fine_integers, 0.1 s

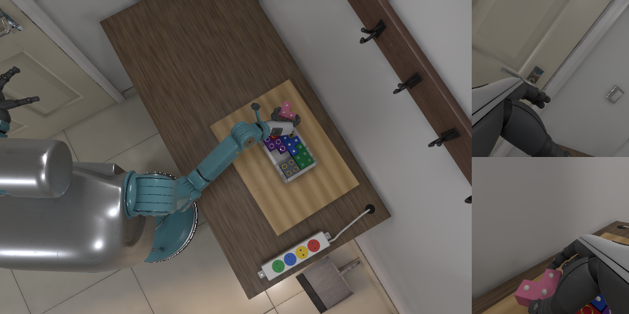R 379 -619 98, 71 -29 -64, -37 -93 0, 34, tips 15 12 124, 15 79 126, 7 45 63. L 401 237 255, 64 -76 -13, -77 -63 -7, 96, tips 15 12 123, 21 -106 124, 4 -106 125. Camera 4 -452 1371, 16 1 -99, 3 -100 -1
37851,-61912,9816,26609,-5074,12375,3447,1496,1236,12444,1500,7897,12552,659,4468,6318,40109,23712,25538,18171,-9250,16424,9600,1515,1192,12312,2122,-10562,12426,406,-10615,12531

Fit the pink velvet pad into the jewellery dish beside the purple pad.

35406,-61840,10497,27515,-3012,12801,1932,1589,2690,12242,1622,6624,12409,661,4474,6314,40104,23723,25534,18166,-9255,16420,9600,1513,1192,12311,2123,-10561,12426,406,-10614,12531
